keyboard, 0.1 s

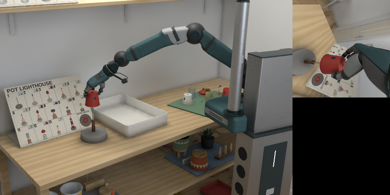R -263 595 1724, -30 85 44, -84 -1 -55, 37, tips 15 11 124, 15 83 126, 6 44 69. Base. Camera 833, 0 33 94, 100 0 0

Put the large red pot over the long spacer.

> d1 f3 x15
